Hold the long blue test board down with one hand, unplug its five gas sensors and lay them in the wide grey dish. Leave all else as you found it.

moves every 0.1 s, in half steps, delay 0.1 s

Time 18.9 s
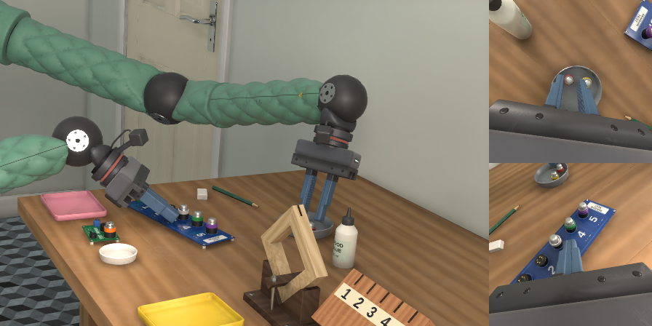C517 R477627580581558498498500400000e314628552 L536620579480593470416500554026e462594686

L417482513502504499500
L402492514500504500500
L397496513500504500500
L396498511501506502500
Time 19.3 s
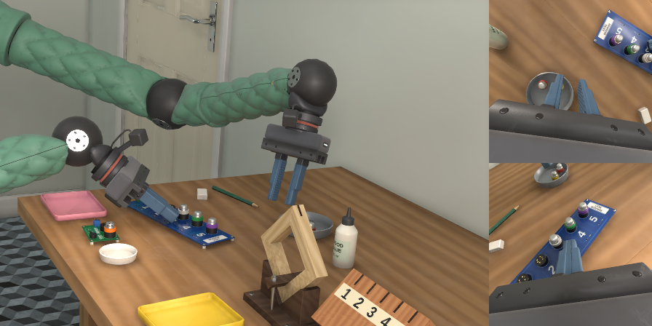C517 R477627580581558498498500400000e314628552 L520616581481594471417501556026e462600697

L392498513501506502500
L392498513501504502500e490534531
L397498513501504502500e490532527
L406500510501506502500e490528519
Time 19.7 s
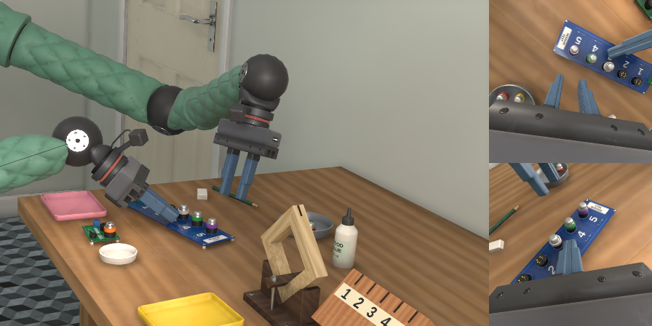C517 R477627580581558498498500400000e314628552 L499616584481594472419501559026e461607708

L418504510
L442510508
L464514505501502502500
L480510502
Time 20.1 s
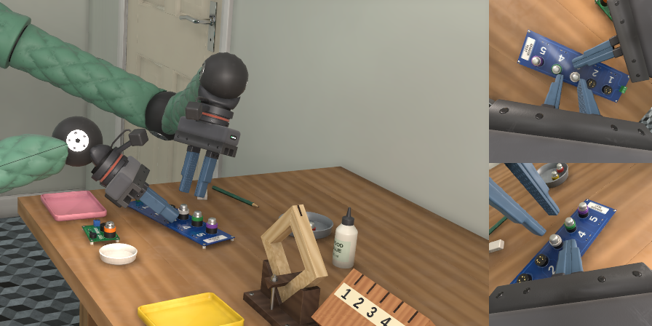C517 R477627580581558498498500400000e315628552 L482617586480594473420501561026e460611713

hold
L498498501500500500500
hold
hold
hold
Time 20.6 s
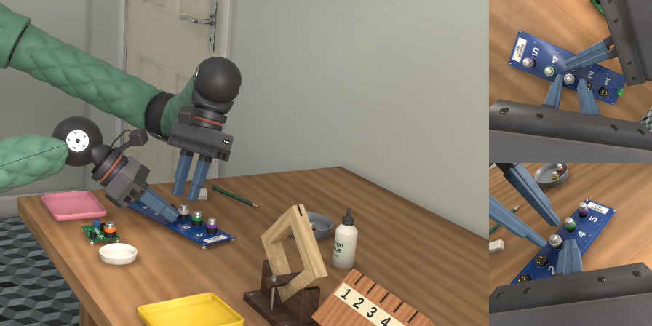C517 R477627580581558498498500400000e315628552 L480619586479594474421500561026e459612714

L497504499
L497510499
L497516499
L500516500
L500512500
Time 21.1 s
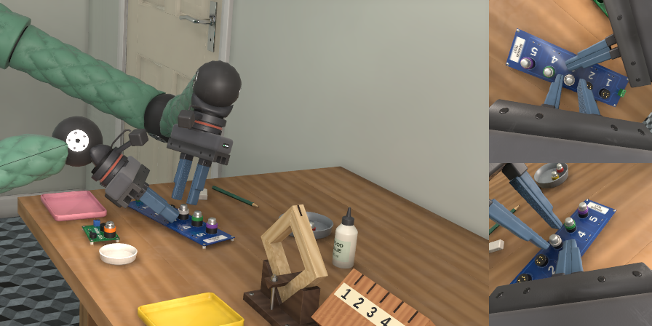C517 R477627580581558498498500400000e315628552 L480621586479594474421500561026e459613715

L498506501
hold
hold
L497496499500500500474
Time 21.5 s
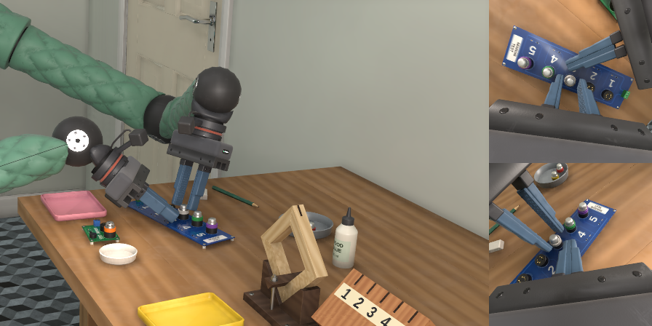C517 R477627580581558498498500400000e315628552 L480624586479594474421500561026e459614715

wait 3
L498498501
hold
hold
L498492501
L498484501
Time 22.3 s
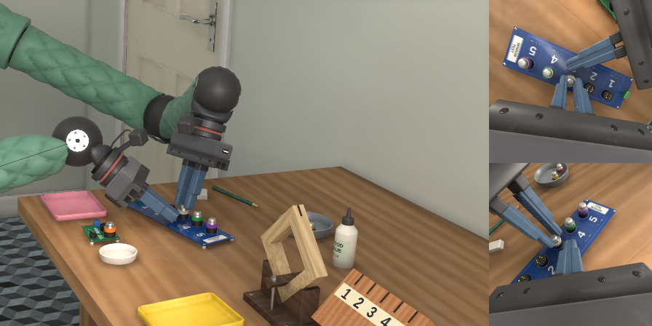C517 R477627580581558498498500400000e315628552 L480623586479594473421500561013e459614715

L498472501
L498464501
L498470501
hold
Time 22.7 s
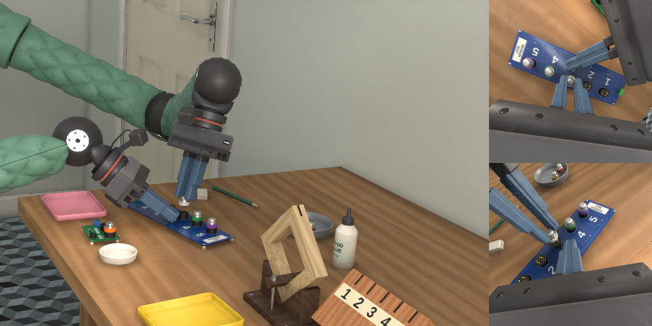C517 R477627580581558498498500400000e315628552 L480619586479594473421500561013e459612714

hold
hold
hold
hold
L512480500
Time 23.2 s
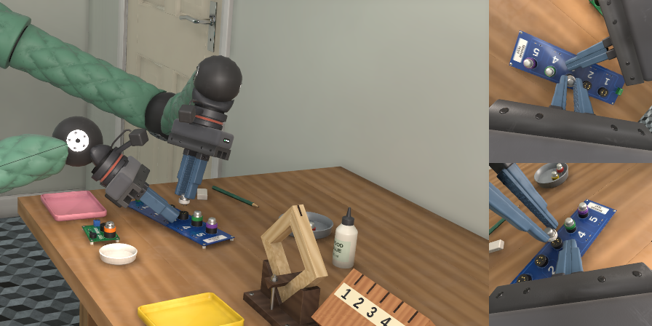C517 R477627580581558498498500400000e315628552 L480619586479594474421500561013e459612714

L532464500
L564468498500498500500
L589486498499496498500
L602496497499494498500
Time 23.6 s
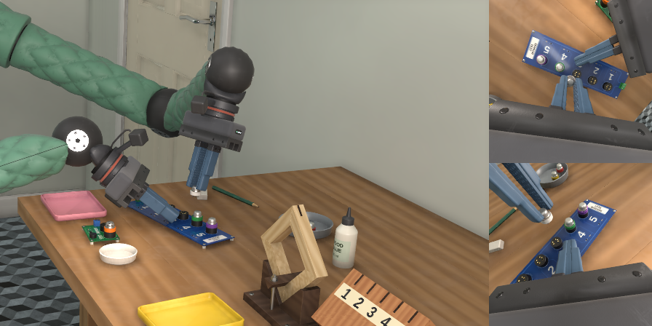C517 R477627580581558498498500400000e315628552 L487614586479594473421499561013e461608711

L609496498499494498500
L609498498499494498500e504478447
L612498498497496499500
L611498497497496499500
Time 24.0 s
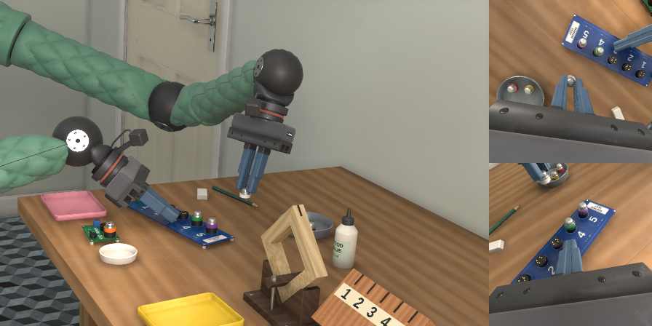C517 R477627580581558498498500400000e315628552 L510614585480594472418500558013e462603705

L609500498499494498500
L597512497
L583524501499496498500
L550536499
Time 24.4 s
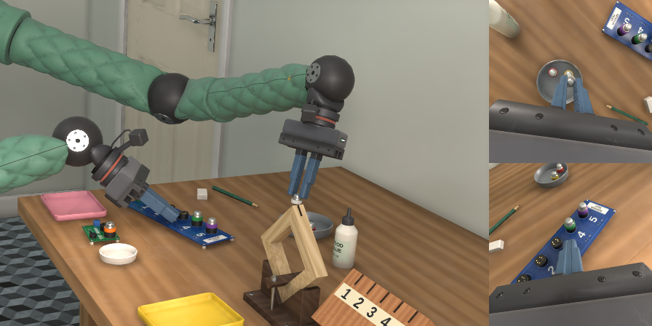C517 R477627580581558498498500400000e314628552 L533615585480593470417499556013e463595693

L519542501501498497500
L501534502
L498522501
L497512499
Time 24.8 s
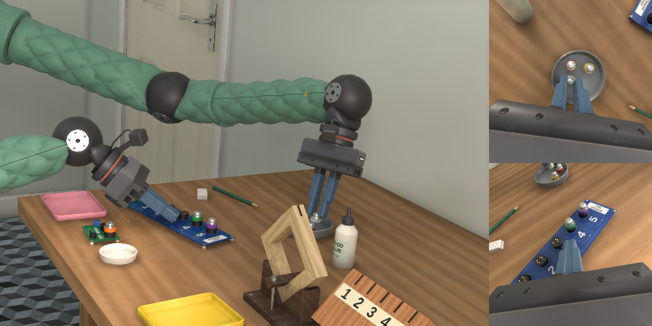C517 R477627580581558498498500400000e314628552 L540623585481593470416500554013e463594690

L497506499500500500510
L496500500500500500506
hold
hold
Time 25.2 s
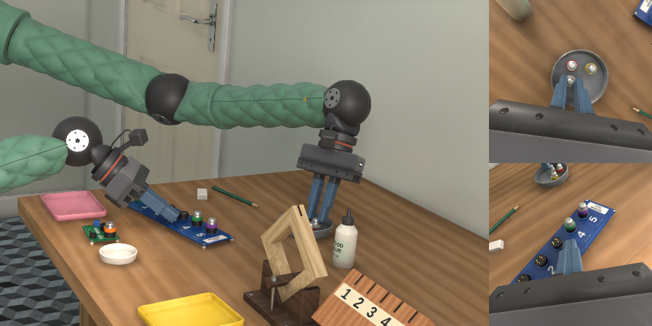C517 R477627580581558498498500400000e314628552 L540625585481593470416500554022e462595690

hold
hold
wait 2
L498484501
L496470500500500500507
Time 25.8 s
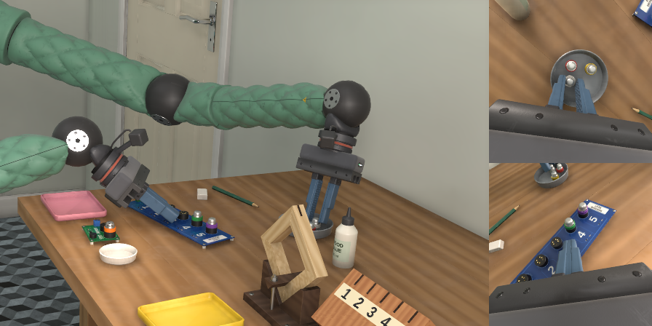C517 R477627580581558498498500400000e314628552 L540625585481593470416500554019e462595690

L481458499500502500500
L461456497500504500500
L432466493500508500500e496522509
L405484490500512500500
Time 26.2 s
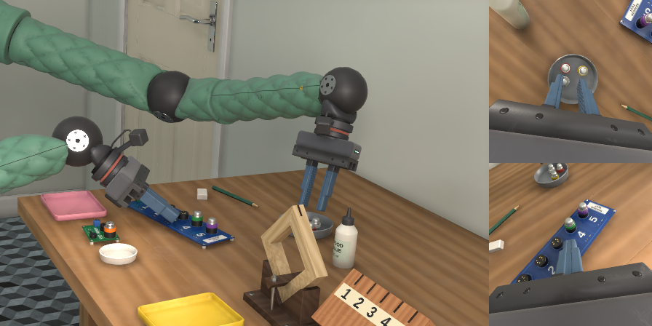C517 R477627580581558498498500400000e314628552 L536618584480594470417500556026e463594692

L389494487500514500500
L386496489500514500500
L382498487501514502500
L387498488501514502500
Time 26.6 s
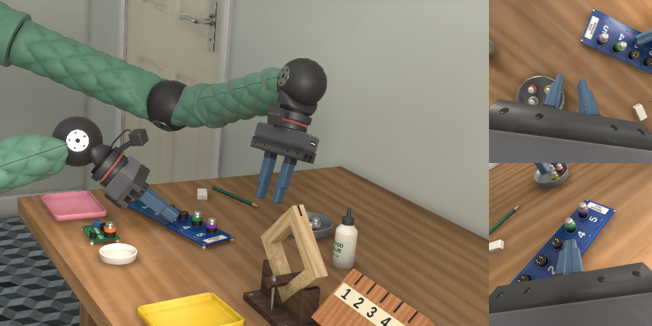C517 R477627580581558498498500400000e315628552 L514616582479594472422501563026e462602699

L392498488501512502500e488532502
L405502490500512500500e487532498
L428510490500510500500
L453516494
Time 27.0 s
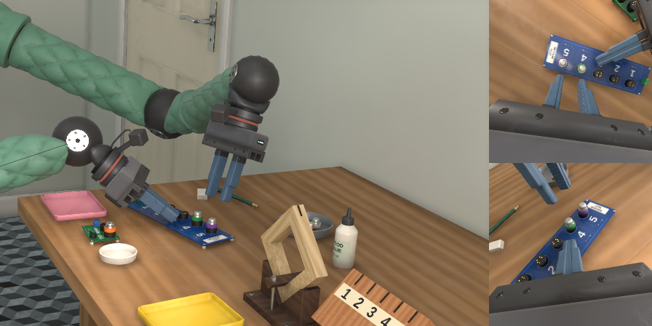C517 R477627580581558498498500400000e314628552 L493616580477594475428501570026e460608703

L477512497501502502500
hold
hold
L498496501
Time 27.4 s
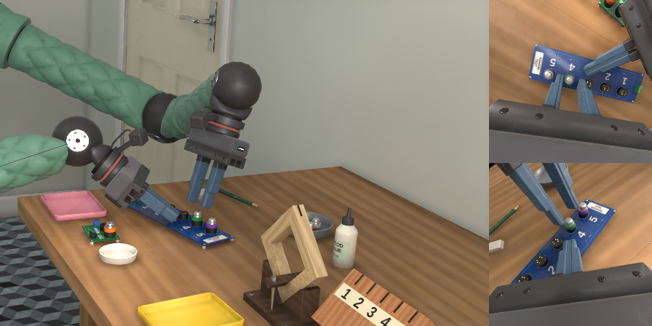C517 R477627580581558498498500400000e315628552 L487619579476594476430500572026e459610704

L498498501
L498504501
L497510499
L497516499
L498516501
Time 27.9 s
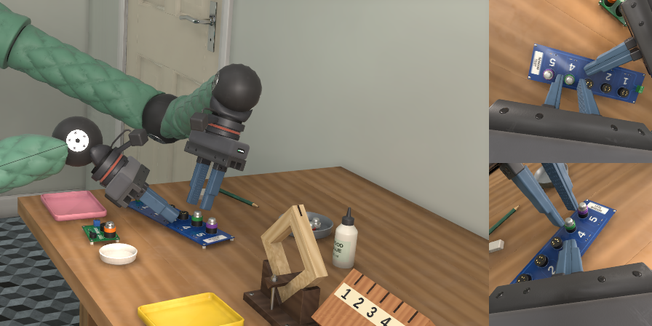C517 R477627580581558498498500400000e314628552 L487620579476594476430500572026e459610704

L498512501
L498504501
L497500499
L498498501500500500475
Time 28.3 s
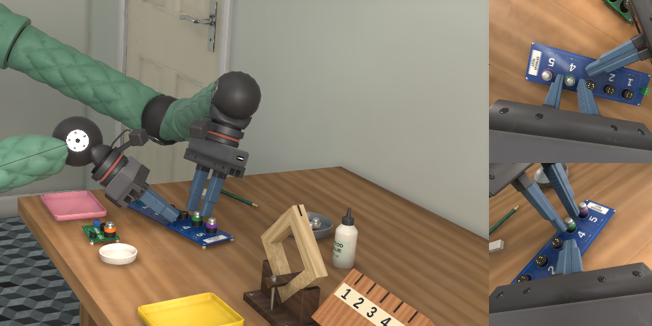C517 R477627580581558498498500400000e315628552 L486623579476594476430500572026e459612705

hold
hold
hold
hold
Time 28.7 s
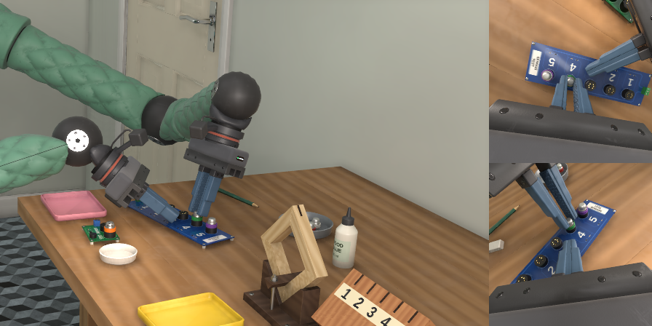C517 R477627580581558498498500400000e315628552 L487624579475594476430500572012e459612705

L497492499
L497484499
L497472499
L498462501
L498470501
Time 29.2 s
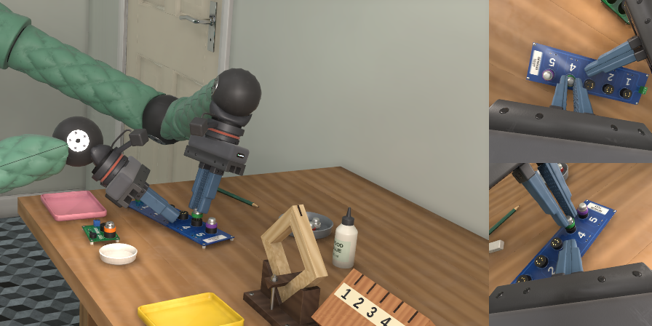C517 R477627580581558498498500400000e315628552 L487621579476594476430500572012e459611704

hold
hold
hold
hold
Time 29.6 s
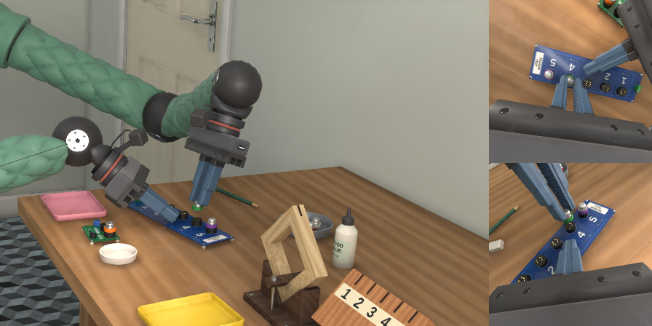C517 R477627580581558498498500400000e315628552 L487619579475594476430500572012e460610704

hold
L511478503500498500500
L529464506500496500500e512468493
L558470513500492500500e516456500
L585484520500488500500e512464498
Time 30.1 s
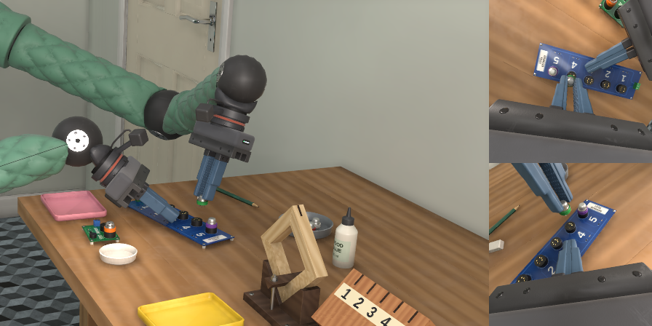C517 R477627580581558498498500400000e315628552 L489615580476594476429500571012e461606704

L601494523498486501500
L605498523497484499500
L608496524499484498500
L604498526499484498500
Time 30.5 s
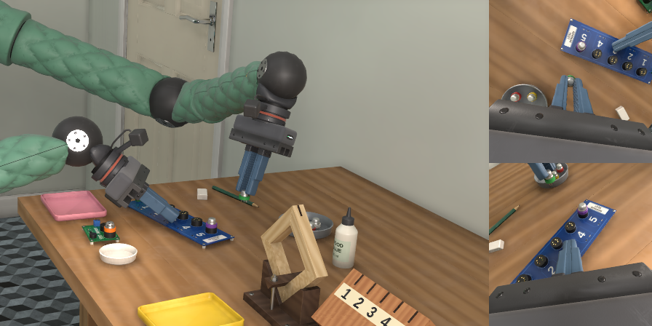C517 R477627580581558498498500400000e315628552 L510614584477593472423500563012e463600704

L593510523499486498500
L577526518502488499500
L547538510
L516542504
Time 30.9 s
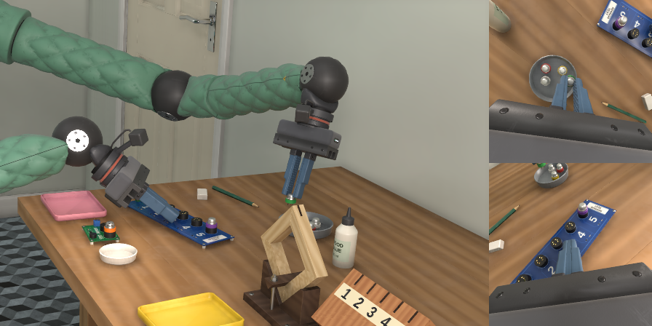C517 R477627580581558498498500400000e314628552 L530616588479593470417499555012e464595700

L501534502499498498500
L497522499
L497510499
L497506499500500500510
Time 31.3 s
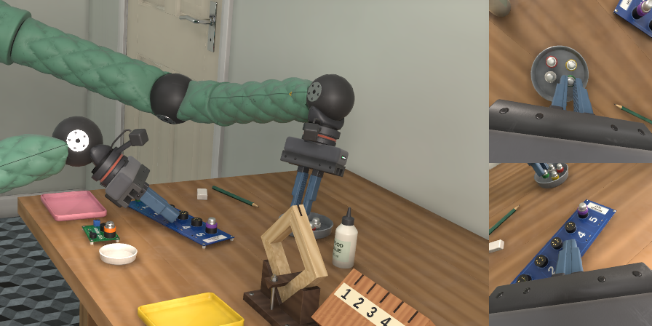C517 R477627580581558498498500400000e314628552 L533624589480593470416500554012e464597701

L498500501500500500507
hold
hold
hold
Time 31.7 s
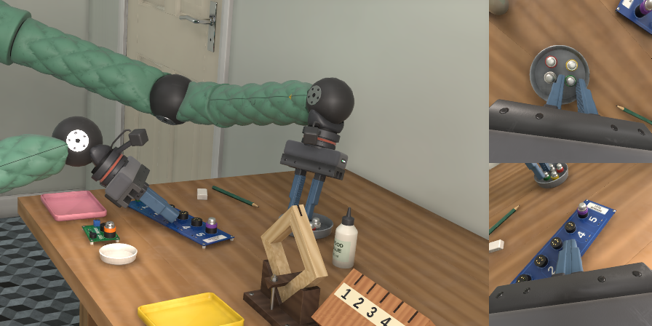C517 R477627580581558498498500400000e314628552 L533625589480593470416500554019e463598701

hold
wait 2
L496484500
L495472499500500500507
L488460495499502498500
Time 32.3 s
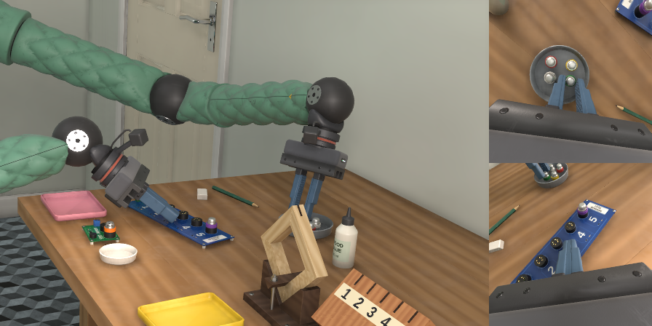C517 R477627580581558498498500400000e314628552 L532624589480593470416500554019e464597701

L475458489
L451466479500506500500
L429480472501508502500e492520482
L415490463500510500500e490526483
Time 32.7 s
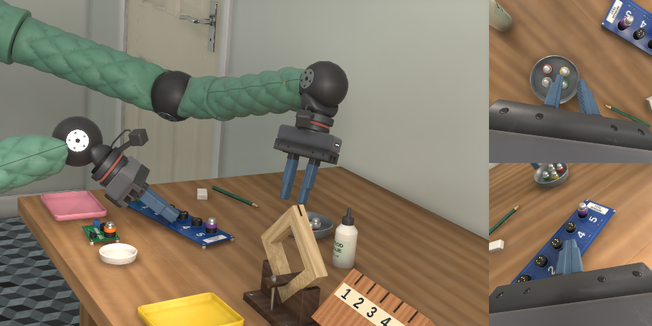C517 R477627580581558498498500400000e314628552 L527617587480593470417500556026e464596701

L408496460500510500500
L408498460500510500500
L411498461500510500500
L420500465501510502500
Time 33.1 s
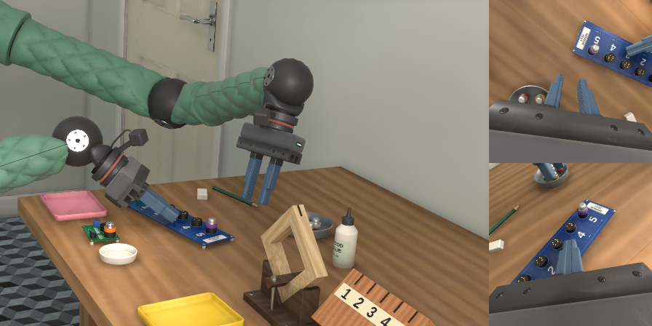C517 R477627580581558498498500400000e314628552 L509616579479594472421501562026e463600700

L433504471501508502500
L451508479
L471512489500502500500
L483508494
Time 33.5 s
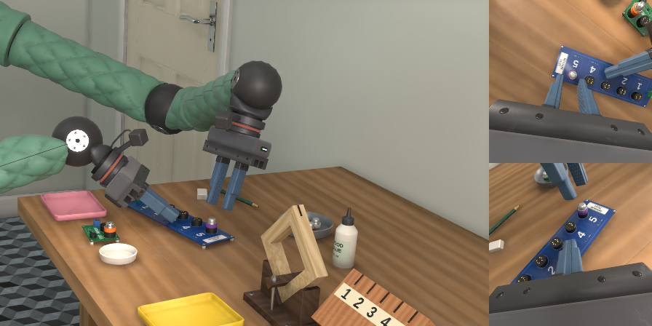C517 R477627580581558498498500400000e315628552 L495618572477594473425500566026e461603698

L495502499
hold
hold
L497504499
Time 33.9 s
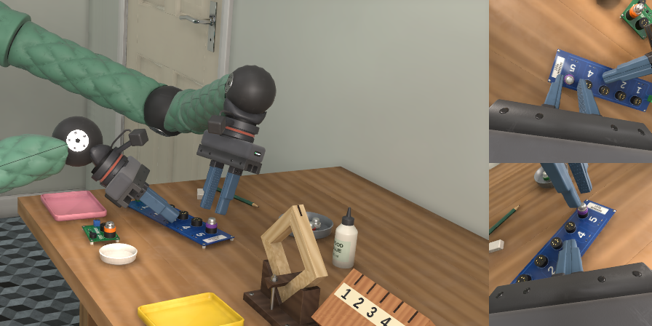C517 R477627580581558498498500400000e315628552 L493619572477594474425500566026e461604698

L497512499498502501500
L498516501
L498516501500500500500
L498510501
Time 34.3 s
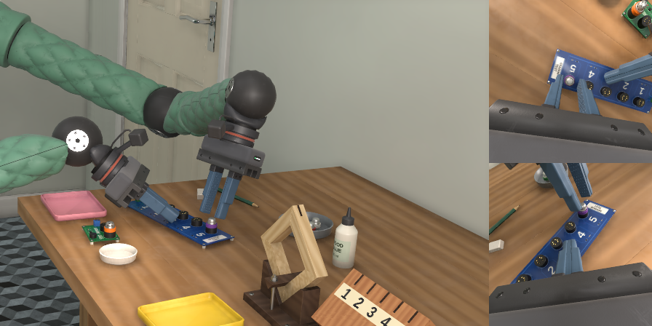C517 R477627580581558498498500400000e315628552 L493622572476593473426500567026e461605699

L497506499
hold
L498498501500500500474
L498496501
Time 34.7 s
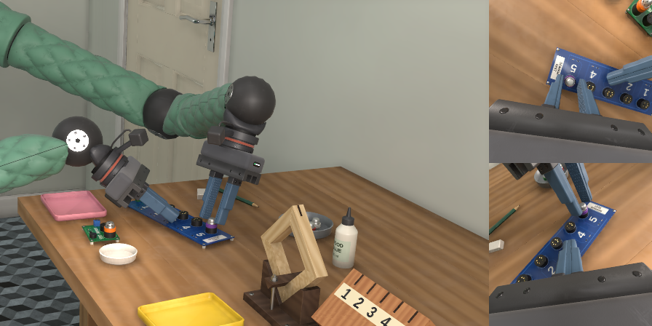C517 R477627580581558498498500400000e315628552 L493624572476593473425500567026e460606699

hold
hold
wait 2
L497494499
L497488499
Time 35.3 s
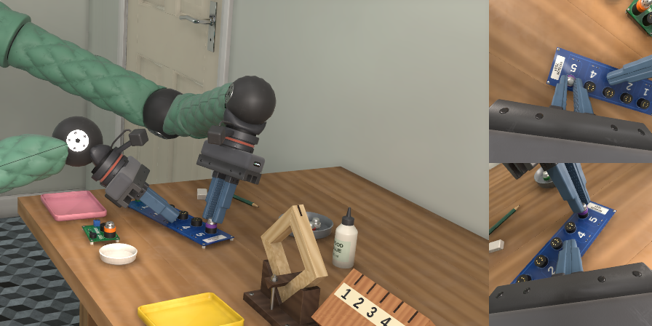C517 R477627580581558498498500400000e315628552 L493624572476593473425500567012e460606699

L497478499
L498466501
L498464501e499498482
hold
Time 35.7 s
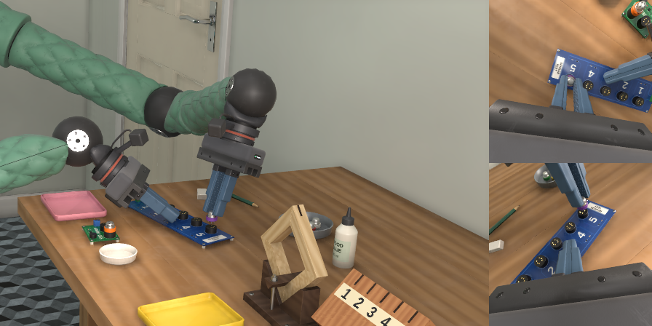C517 R477627580581558498498500400000e314628552 L493619572476593473425500567012e461605698

L497498499
hold
hold
L507480505
L522466510500498500500
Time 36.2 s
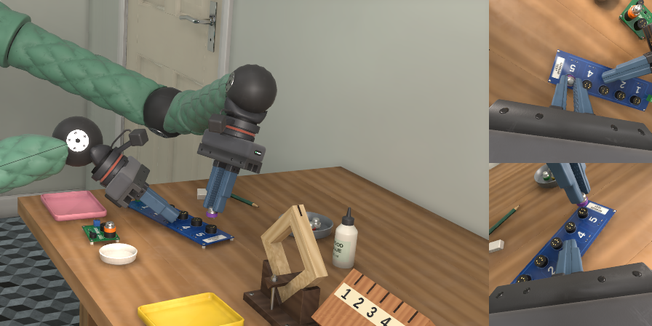C517 R477627580581558498498500400000e315628552 L493619572476593473425500567012e461605698

L546470520500496500500
L568484530500494500500
L584494538499492498500
L589496539499490498500
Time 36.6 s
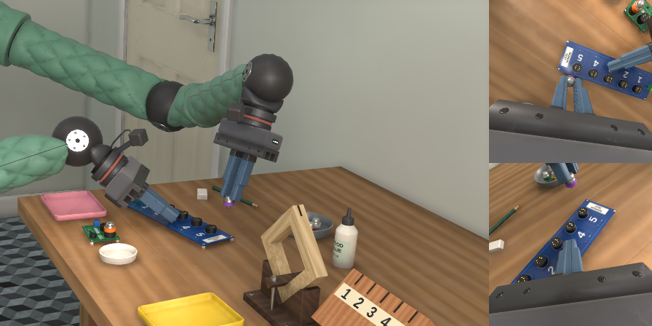C517 R477627580581558498498500400000e315628552 L502614575476593473424499565012e462601698

L589496539501490497500
L588496537502490499500
L589496539500492500500
L586500538499492498500
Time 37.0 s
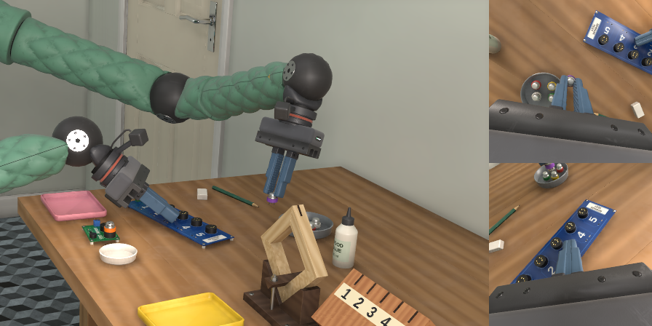C517 R477627580581558498498500400000e314628552 L522614584478593471419500559012e464596699

L572514533499492498500
L554528527501494497500
L529538514
L509538504
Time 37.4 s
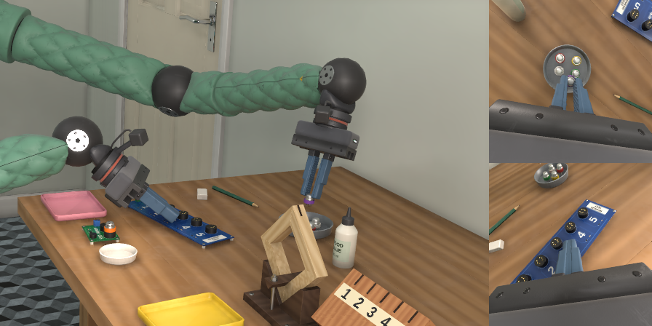C517 R477627580581558498498500400000e314628552 L538617591480593470416500555012e465592698

L498530501500498500500e494518481
L496522500e494518478
L497510499
L497504499500500500510
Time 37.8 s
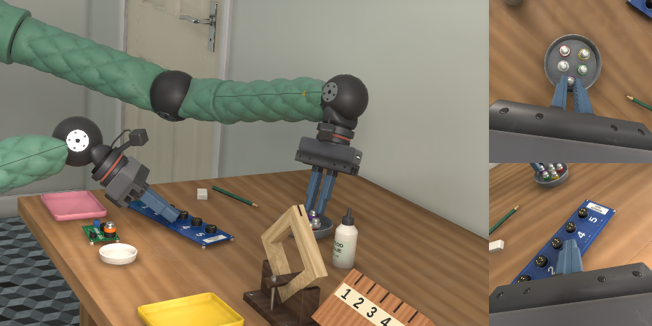C517 R477627580581558498498500400000e314628552 L540624591480593470416500554012e464595698

L498500501500500500506
hold
hold
hold
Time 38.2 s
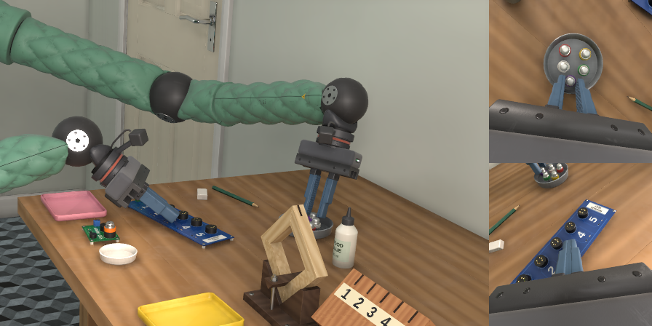C517 R477627580581558498498500400000e314628552 L540625591480593470416500554018e464596698

hold
R497508499 L497484499
R497494499 L497470499
R497472499 L497454502
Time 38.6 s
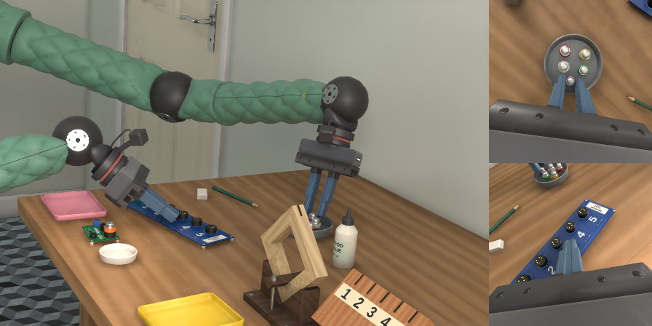C517 R477627580581559498498500400000e314628551 L540624591480593470416500554018e464595698

R492446502501500502540 L499440507500500500540
R477424504500500500540 L506424519500500500540
R461420504500500500540 L513420532500500500540
R450432501500500500540 L521432541499500498535
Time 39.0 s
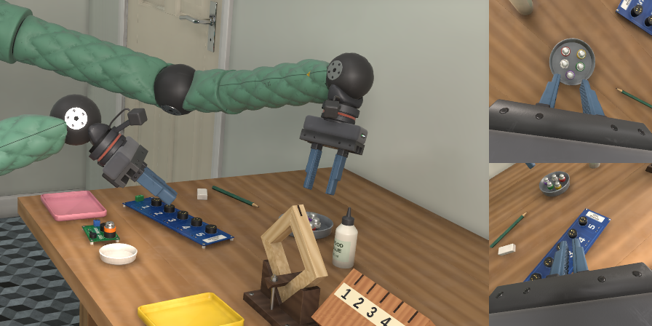C517 R474616580580560498498500400019e315624549 L541611594480593470416500554046e465590698

R447448500500500500540 L525448543
R456464500 L521462536500500500500
R468474500 L512474525
R481486499 L506486515
